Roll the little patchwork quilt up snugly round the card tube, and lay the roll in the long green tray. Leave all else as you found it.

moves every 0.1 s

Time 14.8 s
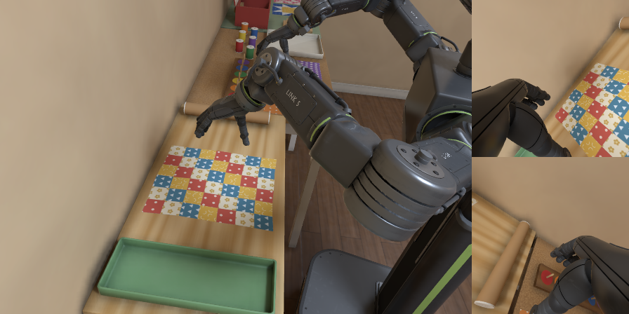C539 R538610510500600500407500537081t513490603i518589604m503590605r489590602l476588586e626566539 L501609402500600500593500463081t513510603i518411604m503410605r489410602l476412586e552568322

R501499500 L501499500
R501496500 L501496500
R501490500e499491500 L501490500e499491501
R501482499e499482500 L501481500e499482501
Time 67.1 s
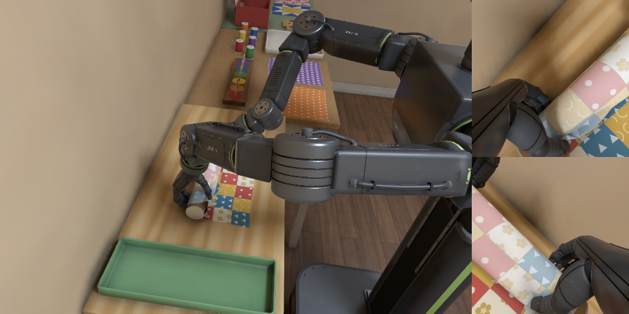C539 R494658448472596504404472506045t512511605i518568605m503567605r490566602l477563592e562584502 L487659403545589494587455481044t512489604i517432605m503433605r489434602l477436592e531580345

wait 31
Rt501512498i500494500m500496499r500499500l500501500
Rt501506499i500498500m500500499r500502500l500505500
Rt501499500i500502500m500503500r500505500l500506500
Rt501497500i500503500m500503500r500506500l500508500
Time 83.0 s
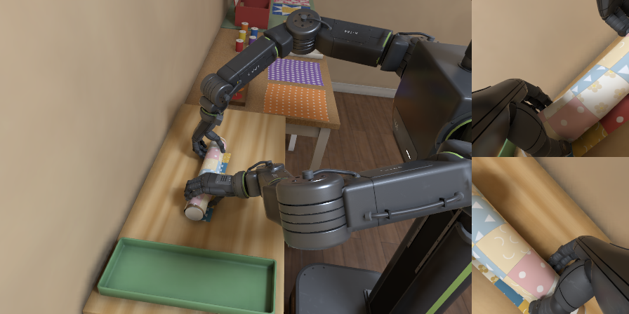C539 R493659447545589494411546505046t512506604i517564606m503565606r489561602l477563592e553579487 L488658402453588506586547481050t513492605i518429606m504429605r490429602l477428592e533588332

Rt501513500i500494499m500495499r500497500l500497500 Lt500501500m500499500
Rt501515499i500493499m500496499 Lt500501500i500499500r500499500l500498500
R502499500500500505500 L500499499499500494500t500502500i500498500m500498500r500498500l500497500e499493501
R503498500501500513500 L499499499498500484500
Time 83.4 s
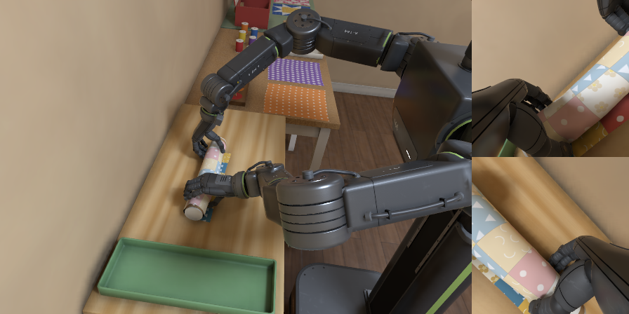C539 R493659447544590494410544505047t513505604i517565605m503564605r489562603l477560592e553579487 L488659401455589506587546481053t513493605i518428606m504428605r489428602l477425592e533588332

R505499500503500522500 L497499499496499472500
R507498500504500530500t500516499i500493499m500496500l500499500e513491522 L496498499494499461500e497465509
R508499499505499535500e514504525 L494498500493499454500e497464519
R508499498504499538500t500516499 L492497501494499452500i500499500r500501500
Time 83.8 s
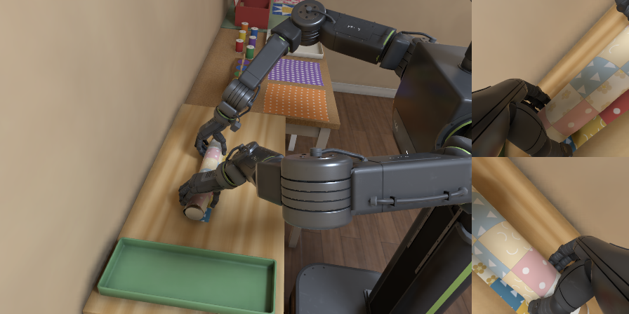C539 R493659448514599500401514507045t513506604i517564605m503563606r489561603l477559592e557575495 L488660400494600498598505480055t513494605i518427606m504427605r489427602l477425592e532578334

R507499497503499537500i500492499 L492497504496499455500t500494500i500505500m500506500r500506500l500506500
R506498496502500532500 L494497505497500462500t500488500i500510500m500512500r500512500l500511500
R504499496501500523500 L499499503499501473500i500510500m500512500l499511500
R503499497 L501500501500501485500t500498500i500500499m500501500r500504500l499503500
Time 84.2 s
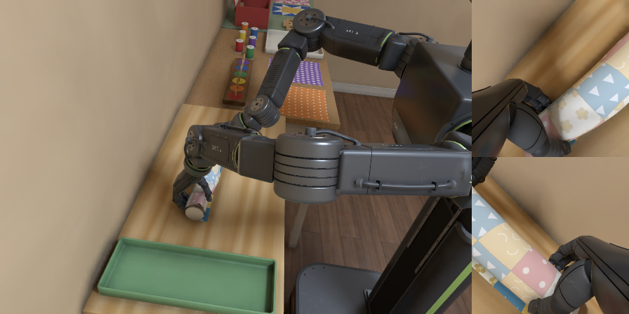C539 R494658447476597504403476506045t513506604i517564605m503563606r489561603l477559592e561583501 L486659401540591494590459482045t512491605i518434606m503434606r489435602l477435592e531579343

Rl500499500 Lt501491499i500501499m500500499l500501500
Lt501486498i500503499m500501499r500502500
Lt501485498i500504500r500502500
L502499500i500505500m500504500
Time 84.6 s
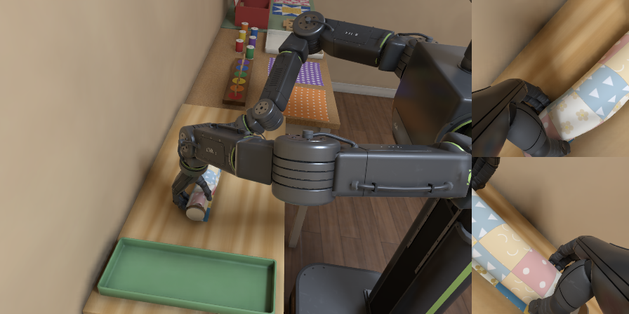C539 R494658447472596504404472506045t513506604i517564605m503563606r489561603l477558592e561584501 L486659401545589494587455481045t512490605i518433605m503433605r489434603l477436592e531580344

Rm501495499 Lt502485498l500501500
Li500506499l499500500
Rm500496499r500497499 Lt501485498m500504499
hold
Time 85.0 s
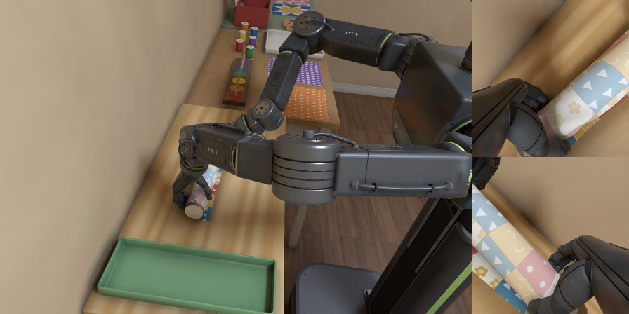C539 R494658447472596504404471506045t514506605i518564605m504562606r489560603l477558592e561584501 L486659402545589494587455481044t513490604i518433605m503434606r489434603l477435592e531580344

hold
Rr501498499 Ll500501500
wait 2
Rr500498500
R501500500r500499500
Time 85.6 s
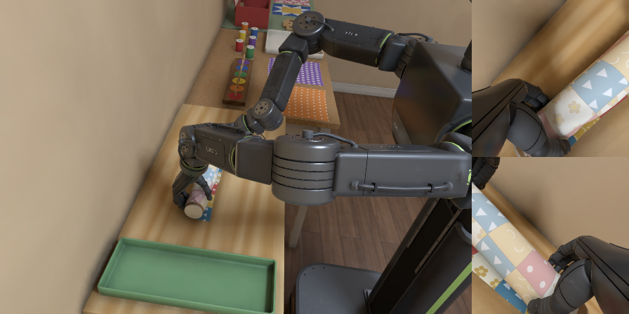C539 R494658447472596504404471506045t514506605i517564605m503563606r489561603l477558592e561584501 L487659402545589494587455481044t513490604i518433605m503434605r489434603l477435592e531580344

hold
Rr500498500
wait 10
Rt499515499i500493499m500496499l500501500
Rt499510500i500498500m500501500r500503500l499506501
Rt499504500i500504500m500506500r500508500l500512501
Rt499501500i500506500m500508500r500510500l500513500
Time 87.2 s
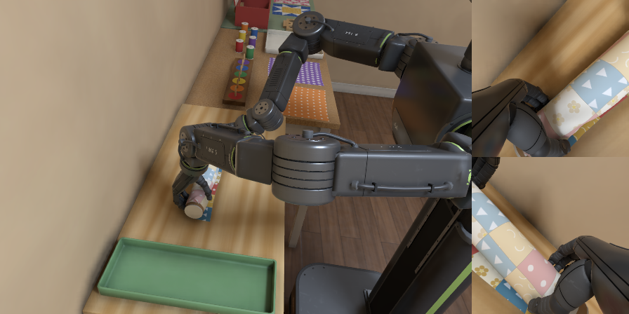C539 R494658447472596504404472506046t514508605i518567606m503565606r489564603l477564593e561584501 L487659402545589494587455481044t513489604i518433605m503434605r489434603l477436592e531580344

Ri500505500m500507500
Rt499499500m500504500l500504499
Rm500501500 Li500506500
hold
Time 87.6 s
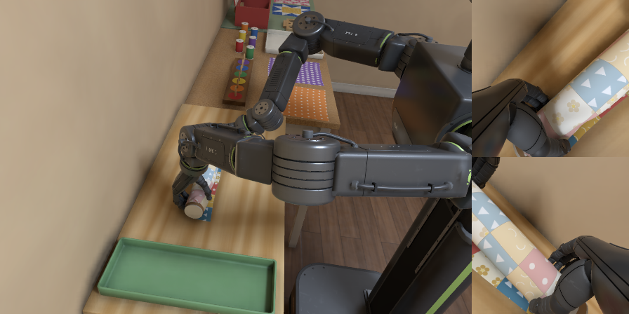C539 R494658447472596504404472506051t513508605i518571606m503572606r489571603l477573592e561584501 L487659402545589494587455481044t513489604i518433605m503434605r489434603l477436592e531580344

R501499500500500497500t500498500i500502500m500501500r500502500 L502499500500500505500
R500499500499500490500 L503498499501500514500
R499500500498500480500 L505498498503500525500
R498500501497500470500 L507497497505500536500e504489476
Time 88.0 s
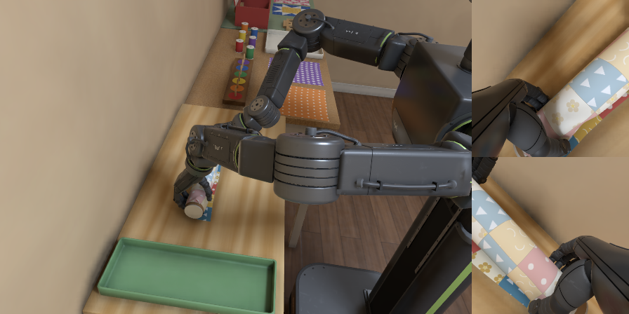C539 R494659447482598503402482506054t513506605i518573606m503573606r489573603l477573592e560582500 L486659401531595495593468481043t513489604i518433605m503434605r489434603l477436592e531576341

R496498500496500464500 L509498498506501544500e504504475
R493497499495501462500 L510498500507501548500e503520478
R493497498494501464500t500505500i500497500m500495500r500495500l500495500e484500472 L509498502508501546500e503531485
R494498498494500469500t500510500i500491500m500489500r500490500l500489500 L508498503508501540500e502534492
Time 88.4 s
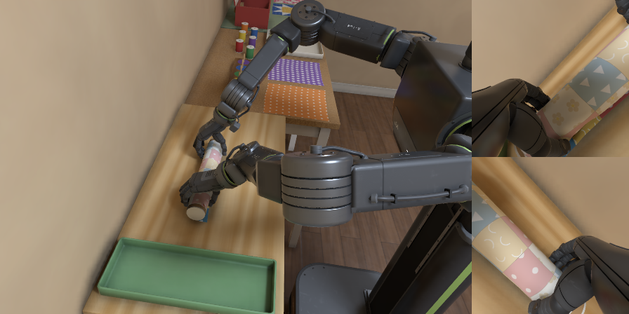C539 R493659448521598499402521507055t513506605i518573606m503573606r489573603l477573592e555575492 L487659400485599499597514480044t513489604i518433605m503433605r489434603l477436592e532580333

R498500498495499477500t500511500i500490500m500489500r500489500l500495500 L506499503506501530500m500504499e501528499
R500500498497499487500t500504500i500491500m500494500r500495500l500496500 L504499502504500518500t500493500i500502500m500501500r500499500l500497500
Rt500498499m501498499r500495499l500498500 Lt500501500i500498500m500497500r500495500l500495500
R502499499t501502500i500498500m501498499r500494499l500495500 Lt500504500i500496500m500495500r500494499l501492500
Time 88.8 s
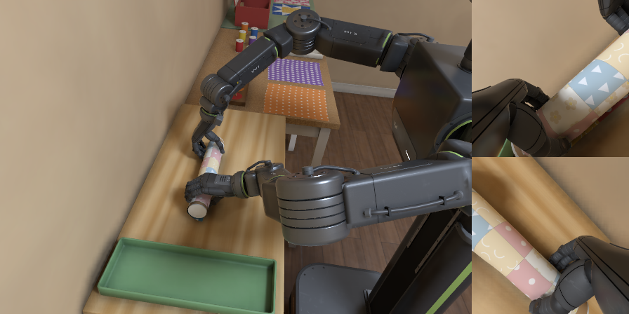C539 R493659447545589494411545505046t512507605i517565606m503565606r489564603l477564592e553579487 L488658401454588506587546482044t513488604i518432605m503433605r489433603l477433592e533587332

Rt501508500i500495499m500496499 Lt500505500i500496500
Rt501514499i500493498m500495499r500495500l500496500 Ll500496500
Rt500515499l500498500 Li500499500
L501500499
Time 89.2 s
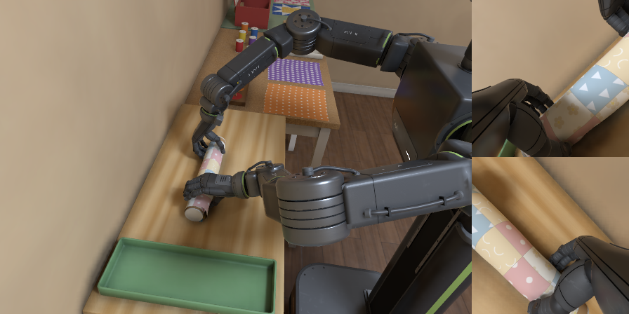C539 R493659447545589494411545505045t513506605i518564605m503563605r489561603l477560592e553579487 L488658401453588506586547482052t513493604i518428605m503429605r489428602l477426592e533587332

R501498500501500503500 L500500499499500496500t500502500i500498500m500498500r501498500l500498500
R502498500502500511500 L499499499498500486500
R504498500503500520500 L497499499496500475500t500501500i500499500l500499500
R507498500504500529500e513490523 L496498499494500463500e498466508
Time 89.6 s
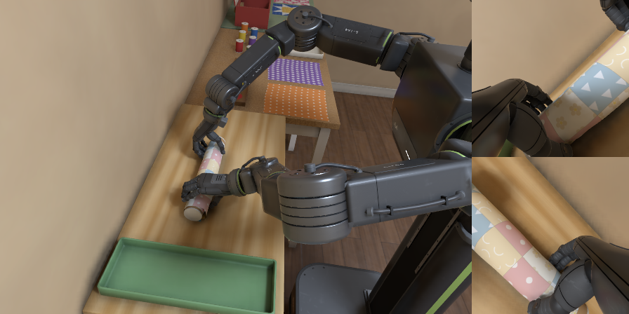C539 R493659447538592496408539506045t513506605i518564605m504563605r489561603l477560592e554576489 L487659401462592505590538481055t513494604i518427605m503427605r490427602l477424592e533584332

R508497499504500535500e515500526 L495498500494500456500e497474512
R508498498504500539500 L494497501494499452500e496484520
R508498497503499537500 L493497503495499454500t500494500i500505500m500505500r500506500l500505500
R507499497503499533500 L494498504497500460500t500488500i500510500m500511500r500511500l500510500
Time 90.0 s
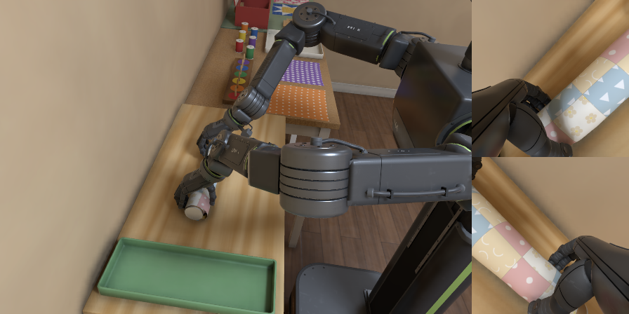C539 R494658447493600502400493507045t513505605i518564605m504563605r489560603l477559592e559578498 L487659400519598495596480482053t513494604i518428605m503428605r490428602l477426592e532577337

R505500497502500525500t500515499i500494499m500498499r501498499l500501500 L497499504499501470500t500492500i500508500m500509500r500508500l500507500
R503500498t500510500i500499500m500501500r501503500l500505501 L501500502500501483500t500495500i500502500m500501500r500505500l500504500
Rt500504500i500505500m500506500r500508500l500511500 Lt501488499i500503499m500501499r500501500l500502500
R501500499500500502500t500501500i500507500m500507500r500510499 L502499499500500498500t501484498i500505499r500501500
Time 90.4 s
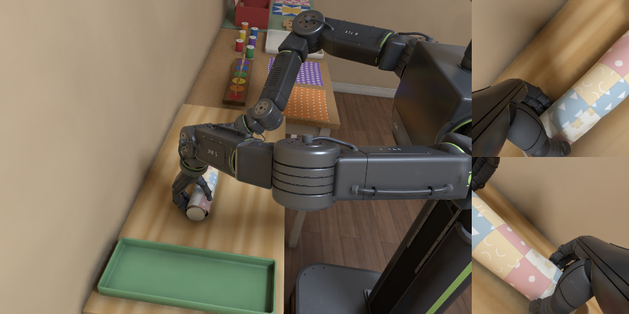C539 R494658447472596504404472506046t512507605i517566605m503566605r490564603l477565593e561583501 L486659401544589494587455481045t512491605i518433605m503433605r490435602l477434592e531581343

Ri500506500m500507500r500508499l500507499
Rt500499500m500504500l500504500 Lm500503499
Ri500501500m500501500l500503500 Lr500501500
hold
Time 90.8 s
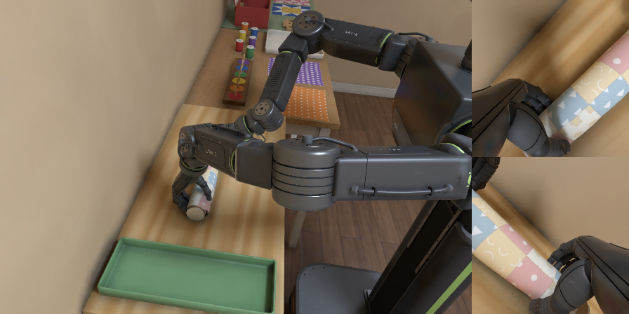C539 R494658447471596504404471506052t512507605i518572605m503572605r490572602l477573592e561584501 L486659401545589494587455481045t512489604i518432605m503432605r490433602l477435592e531581343

R500500500500500496500t500498500i500501500m500501500r500502500l500502500 L502499499500500505500
R500500500499500489500 L503498499501500514500
R499499501498500480500 L504498498503500526500
R498499501497500471500i500501500m500501500 L507498498504500536500
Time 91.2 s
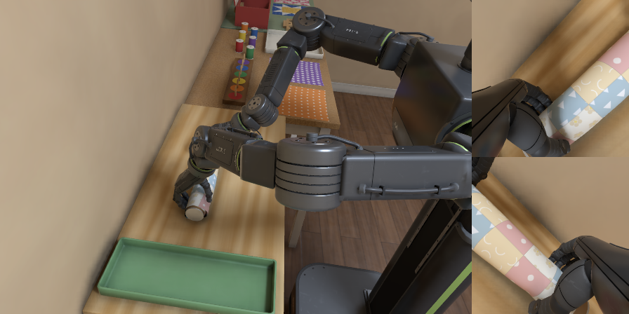C539 R494659447487599503401487506054t512506605i518573605m503573605r490574602l477575592e560581500 L486659401526596495595474481045t512489604i518432605m503432605r490433602l477435592e531578340

R496498500496500465500 L510498498506501543500
R493498500495500462500 L511499500507501547500
R493498498494501464500t500504500i500494500m500495500r500495500l500496500 L510499502508502546500l500501500
R494498497494500469500t500510500i500488500m500489500r500489500l500490500 L508499503508501541500i499507500
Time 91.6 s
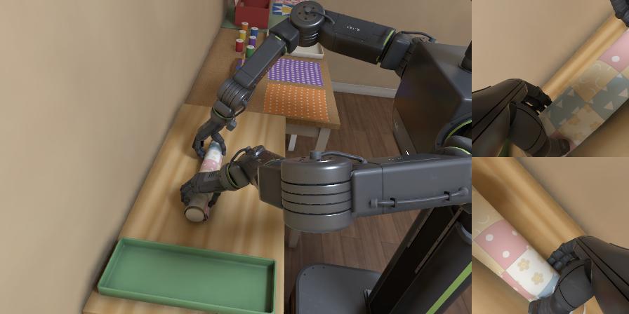C539 R493659447530595497405530507051t512507605i518570605m503570605r490571602l477572592e555575492 L487659400473596502594527480045t512489604i518432605m503432605r490433602l477436592e533580332

R498499497495500476500t500511500m500489500r500488500l500489500 L506499503507501530500t501487499r500501500l499500500
R500500498497499486500t500509500i500495500m500495500r500495500l500497500 L505499502504500518500t500493500i500503500m500501500r500499500l500496500
Rt501500500i500499500m500499500r500496500l500496500 Lt501501500i500499500m501498500r500496500l500492500
Rt501505499i500497499m500498499 L501500500t501504500i500497500m501497500r500496500l501494500
